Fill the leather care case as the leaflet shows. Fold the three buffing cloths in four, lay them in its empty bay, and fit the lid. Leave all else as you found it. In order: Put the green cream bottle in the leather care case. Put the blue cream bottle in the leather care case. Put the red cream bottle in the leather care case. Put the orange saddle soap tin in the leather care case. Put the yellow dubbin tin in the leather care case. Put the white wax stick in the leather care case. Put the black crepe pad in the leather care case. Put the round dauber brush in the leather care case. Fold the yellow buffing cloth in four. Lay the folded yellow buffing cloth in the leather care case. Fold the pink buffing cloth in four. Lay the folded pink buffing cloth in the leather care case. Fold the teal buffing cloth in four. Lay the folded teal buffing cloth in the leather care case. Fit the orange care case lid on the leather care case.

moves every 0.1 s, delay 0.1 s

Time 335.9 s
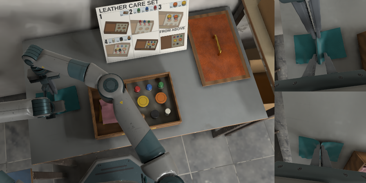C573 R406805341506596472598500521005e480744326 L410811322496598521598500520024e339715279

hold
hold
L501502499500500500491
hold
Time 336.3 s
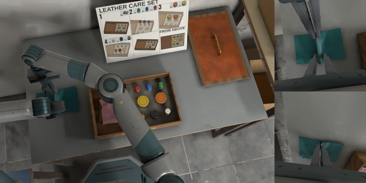C573 R406805341506596472598500521005e480744326 L410811322496598521598500520016e339715279

hold
hold
L500502499500500500492
L500502499500500500492
hold
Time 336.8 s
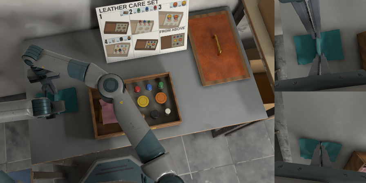C573 R406805341506596472598500521005e480744326 L410811322496598521598500520007e339715279

hold
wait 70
R501492499 L500490499
R501484499 L500477499
R501473499 L501465500500500500495
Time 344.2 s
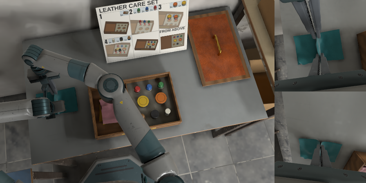C573 R406805341506596472598500521005e480744326 L410811322496598520598500520006e339715279

R502465498 L502459499
R502460498 L502457499e501477487
R502458498 L502458498
R502458498 L502458498
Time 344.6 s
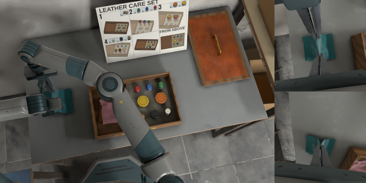C573 R406795341506596473598500520005e480738325 L410799322496598521598499520004e339709275

R504459497 L503459497
R506459496e498471493 L505459496
R508460494e501470494 L508460495
R511463493e506473497 L511463493500500501500
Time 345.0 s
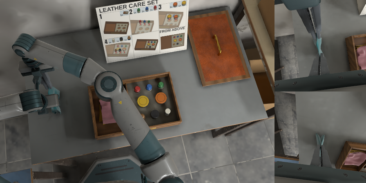C573 R406779340506596472598500521005e479726323 L411783321496598521598499520004e340700270

R514468492e511477500 L514468492
R518477491e520479504 L518478491
R523487489e529483509 L522487489
R528498487500501500500e537492515 L527498487
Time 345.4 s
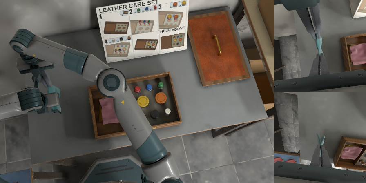C573 R411770338506596473598500521005e486718325 L415774319496598521598500520004e344694269

R533506485 L532506486500501500500
R535511485 L534511485
R536513485 L535514485e528492521
R536512486499501501500 L535513486499501500500
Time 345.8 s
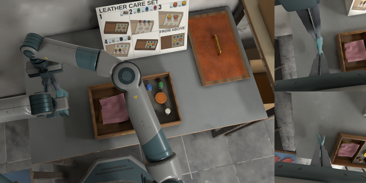C573 R421772334506596473598500520005e501718331 L426776314495598521598501519004e352690275

R537511487499501502500 L536511487499501501500
R538508490498501504500 L537509490499501503500
R538507493498500505500 L537507492499501505500
R538504495498500506500 L537505495499500506500
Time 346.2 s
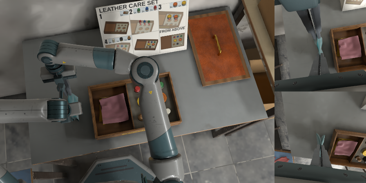C573 R434776330503596472598503519005e518721336 L437780311493598520598503519004e366686284

R538503497498500507500e551509507 L537503496499500507500
R538502498498500508500 L536503498499500507500
R538504500498500508500 L536504499499500508500
R537505500498500509500 L535506500498500509500e561495517
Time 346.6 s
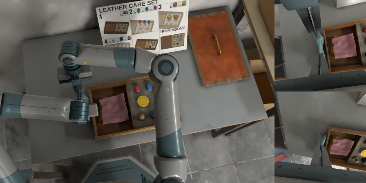C573 R446777330495595471598511519005e536724338 L450781310485597518598511519004e384683291

R535507501498500510500 L534508501498500510500e563498516
R534509502498500510500 L533509501498500511500
R534511503498500510500e552530496 L533511502499501511500
R533513503498500510500 L531513502499501511500
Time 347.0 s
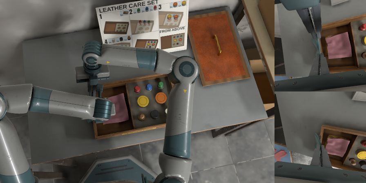C573 R458780331484593469596523518005e554731338 L461784311474595516596523518004e406682297

R532515503498500511500 L530514503499500510500
R531517503498500510500 L529516503499500510500
R530518503498500510500 L529518503499500510500
R529520503498500509500 L527520502498500510500
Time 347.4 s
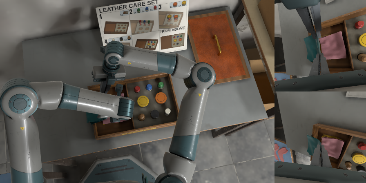C573 R468784332473590467593534518005e567739336 L470788313464592514592534518004e420685300

R528521503498500509500 L526521502498500509500
R525520503498500508500 L524520503499500508500
R523519503499500507500 L521518502499501507500e538528508
R518515502499500506495 L517514502500501506500e528528509
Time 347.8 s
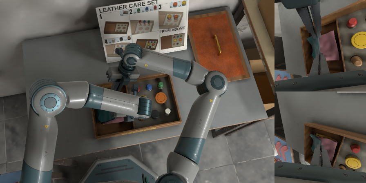C573 R479792334463586464588545516005e583750329 L481796314452587511587546517004e441695303

R513511502499500505500 L513511501500501504500e519526509
R507506500 Le511518506
R503503500500500501500 L503503499500500501500
hold
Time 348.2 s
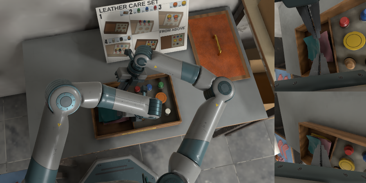C573 R483796335458583463585550516003e588754327 L485800315448585511585550516004e445701305

R500499499
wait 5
R499499499
R497499499 L498499499
L497499499
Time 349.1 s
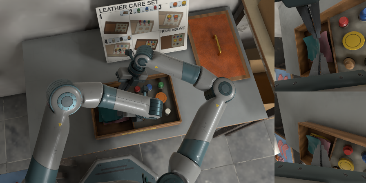C573 R483796335458583463585550516003e588753327 L485800315448585511585550516004e446701305

hold
hold
hold
hold
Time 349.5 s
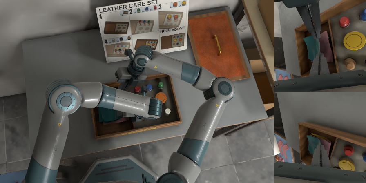C573 R483796335458583463585550516003e588753327 L484800315448585511585550516004e445701305

hold
R499499499500500500517 L499499499500500500516
hold
hold
hold
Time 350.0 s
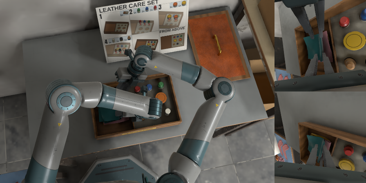C573 R483796335458583463585550516020e588754327 L484800315448585511585550516020e445701305

hold
L500500499
hold
hold
L499499499
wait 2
R505491503 L506490498
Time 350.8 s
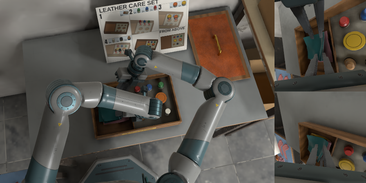C573 R483796335458583463585550516020e588754327 L484800315448585511585550516020e445701305

R511481507 L513481497500500500503e506501499
R519469513 L521469495e507505500
R525463515501500499504 L524462494e504512505
R527464516502504496500 L518463496500501496500e493507506
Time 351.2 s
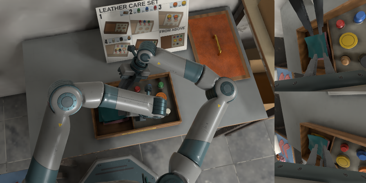C573 R487790338458583463585550516021e589751326 L489794314448585511585550516023e447701305

R527470514503508493500 L509468498500503491500e480498506
R525479512504513490500 L497476500501504487500
R524486510505515487505 L490482501501505485503
R524490509506516486500 L486486502500505484500
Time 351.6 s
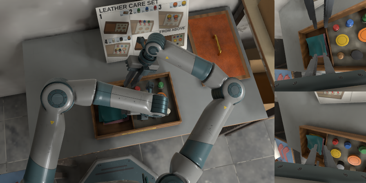C573 R497780343463588472591541507029e594742323 L492783314460591514591539512026e437700307

R525491508506516486500 L484488503500506484500
R525491508506516486500e507478492 L483488502500506483500
R525491508506516486505 L483488502500506483503
R524490508506517486500 L483487502500505483500
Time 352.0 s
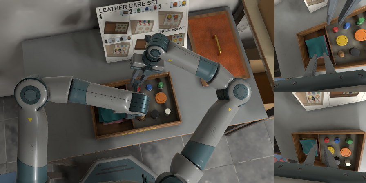C573 R505778346472594483596527493034e596737321 L487780315477596516597523507029e423699308

R525490507506517486500 L483487502500505484500
R527491508505517487500 L483489501500506486500
R528493509504518489500 L483491500500508489503
R529494510502519492500 L482494499500509493500
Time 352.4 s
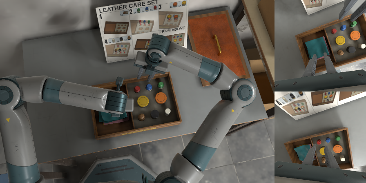C573 R513775349485599494596513476034e597730319 L482776316496598517600505500032e403700308

R530496510500521494503 L481497499501510496500
R531497511500522496500 L480499499501511499500
R532497511500522497500 L480500498501512500500
R532496512500522497500e513498488 L479500498501512500500
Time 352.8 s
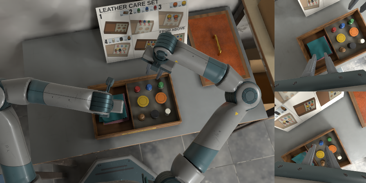C573 R525774354491600498586507450037e602729315 L475775316503598519599500486032e389704307

R531497511499522497500e511496489 L479500498501512500504
R531497511499522497500 L479500498501512500500
R531497512500522497500 L480500498501512500505
R532497512500522497500 L480500498501512500500
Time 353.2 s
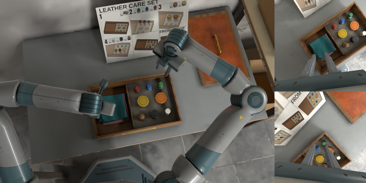C573 R536773359493600499571504430037e606728311 L468775315506598519596500472037e380706305

R532497512500522497503 L480500497501511499500
R532497511500522497500 L480500497501511499500
R532497511500522496500 L479500497501512500500
R532497511500522496500 L479500498501512500503
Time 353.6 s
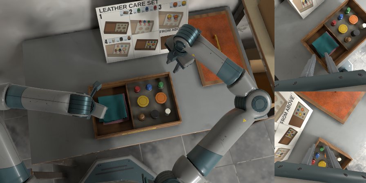C573 R545773363496600500553502415040e609728308 L462775315509598519592499461037e373709303

R530497511499521497500 L481500498501511500500
R521497507500515498500 L486500498501508500500
R511498503
hold
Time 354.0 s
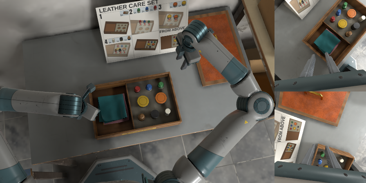C573 R554772366499600500534500406040e611729307 L457776314511597519587500450040e365712300

hold
hold
hold
R508498503500507499500 L494500499500503500500
R518499507500514499500 L489500498501507499500
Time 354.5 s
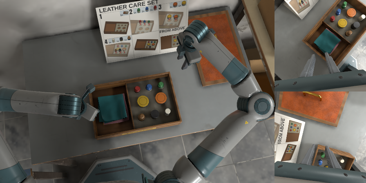C573 R556772367499600500531500405040e611729306 L456776314511597519586500449040e364713300

R525499510500520500500 L486501498501510499500
R527500511500522501500 L486502498501510499503
R527501511501522502500e507501492 L486502499501510499500
R527502511501522502503 L487502499501510499500
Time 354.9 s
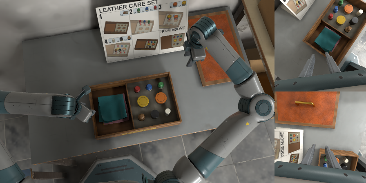C573 R563772370499600500511500401040e612729305 L452776314514597519581500441043e359715298

R527501511501522502500 L487501499501510499500
R526501511501522502500 L487501498501510499500e483510491
R526501512501522502500 L487502498501510499500e483509490
R526502511502522502500 L487502498501510499503
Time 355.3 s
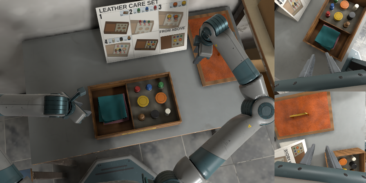C573 R573773375496600501482501402043e615730302 L448777314518597518572500431043e352720294

R526501511502522502500 L487502498501510499500
R526501511502522502500 L488501499501510499500
R526501512501522502500 L488502498501510499500
R526501512501522502500 L487502498501510499503
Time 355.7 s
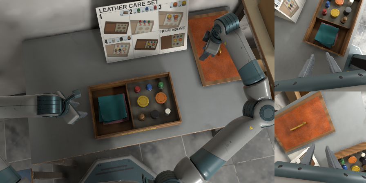C573 R582774379493600504457501410043e617731300 L444778313521596517563500422046e346723290

R527501512501522502500 L487502498501510499500
R527501511501522501500 L487502498501511499500
R526502511501522501500 L487502498501511499500
R525503513502522502503 L487502498501510499503
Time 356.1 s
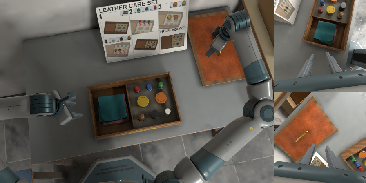C573 R592775384493600506435500424043e617732300 L440779313524596515553500415049e341727286

R524506516502522502500 L487503499501510499500
R522509519503522502500 L488505498501511499500
R519513522503522501500 L488506498501512498500
R517516524504522501500 L488507498501512498505
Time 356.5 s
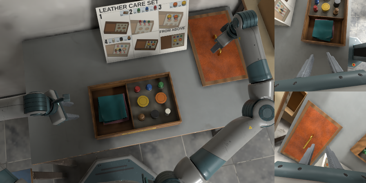C573 R599778390492599511418500443046e616733301 L436780313527595513542500409052e337731283

R516518526504522501500 L488507498500512498500
R516519526504522501500e491504511 L488508498500512498500
R515518524504520501500 L489507498501511498500
R514515521504518500500 L490507499501510498503
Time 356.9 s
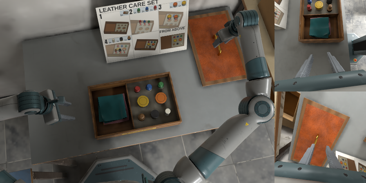C573 R605785400494598516406500466046e614735305 L432783312531595509528500404057e332736279

R511511517503515500500 L492505498501508498500
R508508513503511500500 L494504498500506499500
R505505508502507500500 L496502499
hold
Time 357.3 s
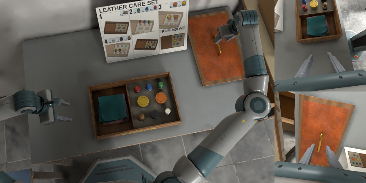C573 R608789405496598519402500479046e612736307 L430785312533594507521500402060e330739277

R500499500
hold
hold
hold
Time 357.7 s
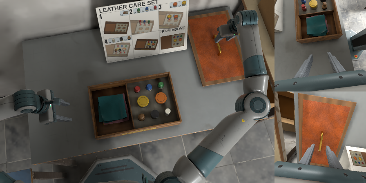C573 R608789405496598520402500481046e612736307 L430785312533594507521500402060e330739276

R499503499500500500497
R499509500500500500494
R499517502
R498523503
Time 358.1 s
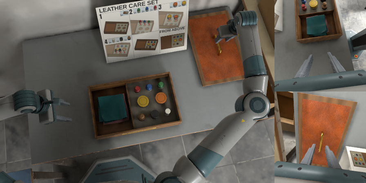C573 R608792406496598520402500481040e612737307 L430785312533594507521500402060e330739277

R498527503
R498527503500500500495
R498526503
R498523503
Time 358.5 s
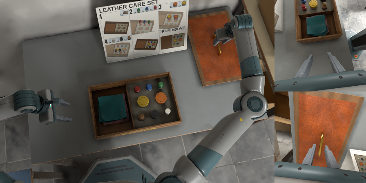C573 R608802407496598520402500481035e611741308 L430785312533594507521500402060e330739277

R498518502
R499513501
R499507500
hold
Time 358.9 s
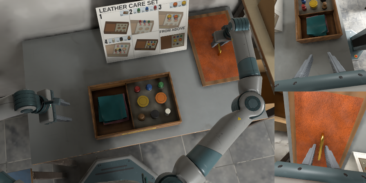C573 R607807408496598520402500481035e611744309 L430785312533594507521500402060e330739277

hold
hold
R499499499500500500485
hold
R499498499
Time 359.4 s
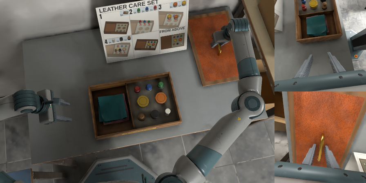C573 R607808408496598520402500481020e611744309 L430785312533594507521500402060e330739277

hold
R499498499501500500480
hold
hold
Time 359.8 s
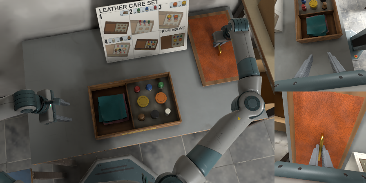C573 R607808408496598520402500481012e611744309 L430785312533594507521500402060e330739277

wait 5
R500494498
R500489498
R500482497
R499474497
R498472497
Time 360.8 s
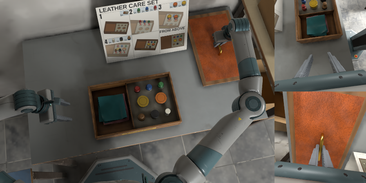C573 R608805408496598520402500481012e611743308 L430785312533594507521500402060e330739276

R499472497
R499478497
R499482498
R499488498 L499499498
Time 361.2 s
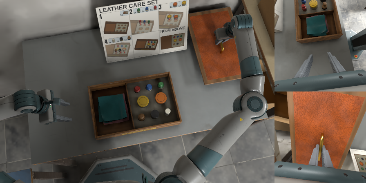C573 R608798407496598520402500481012e611740308 L430785312533594507521500402060e330739276

hold
hold
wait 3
R499495498
hold
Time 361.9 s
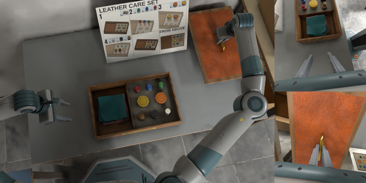C573 R608796407496598520402500481012e611740308 L430785312533594507521500402060e330739276

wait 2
R499492491500499500500
R500489482
R502484469500498500500
R504480459
